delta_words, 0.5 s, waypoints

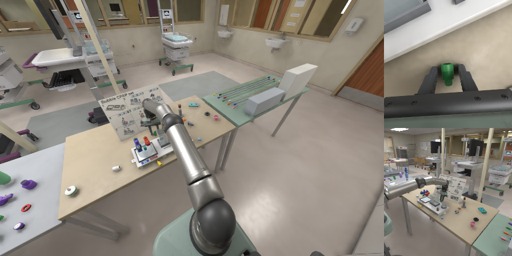R -274 690 661, 7 97 -25, -97 1 -23, 39. Base. Camera 706, 0 69 72, 100 0 0

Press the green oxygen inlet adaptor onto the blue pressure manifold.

R left 2 up 20 close 39 B500501500
